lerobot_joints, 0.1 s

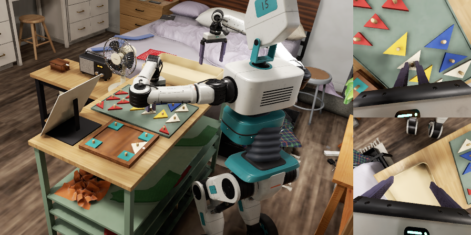R joints 107 11 -87 60 -79 104 -129, 544 -70 961, 0 0 -100, 0 100 0, 128. L joints 79 76 -75 114 -91 95 43, 392 370 809, 0 0 -100, 9 -100 0, 24. Torso joints 230. Base. Camera -965 1003 1687, 74 -43 -52, -46 -89 8
{"right_j1.pos": 106.9, "right_j2.pos": 11.2, "right_j3.pos": -86.7, "right_j4.pos": 59.9, "right_j5.pos": -78.7, "right_j6.pos": 103.8, "right_j7.pos": -129.4, "right_grip.pos": 100, "left_j1.pos": 79.0, "left_j2.pos": 75.8, "left_j3.pos": -74.9, "left_j4.pos": 114.1, "left_j5.pos": -90.9, "left_j6.pos": 95.2, "left_j7.pos": 42.9, "left_grip.pos": 18, "t1.pos": 229.6, "forward.pos": 0.0, "left.pos": 0.0, "turn_left.pos": 0.0}

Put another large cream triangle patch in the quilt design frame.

{"right_j1.pos": 106.9, "right_j2.pos": 11.2, "right_j3.pos": -86.7, "right_j4.pos": 59.9, "right_j5.pos": -78.7, "right_j6.pos": 103.8, "right_j7.pos": -129.4, "right_grip.pos": 100, "left_j1.pos": 79.1, "left_j2.pos": 75.8, "left_j3.pos": -74.9, "left_j4.pos": 114.1, "left_j5.pos": -90.9, "left_j6.pos": 95.3, "left_j7.pos": 42.9, "left_grip.pos": 0, "t1.pos": 229.6, "forward.pos": -0.2, "left.pos": 0.0, "turn_left.pos": 0.0}
